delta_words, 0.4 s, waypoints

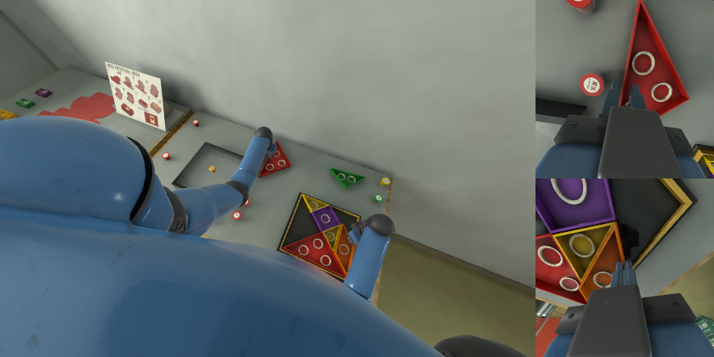R 363 800 152, 0 100 0, 94 0 35, 2. L 5 806 606, 10 97 24, 93 0 -38, 21. Base. Camera 850, 0 87 49, 100 0 0

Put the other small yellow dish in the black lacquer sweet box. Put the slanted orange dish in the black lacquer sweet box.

R left 2 down 13 away 1 close 2 L down 13 B500500500
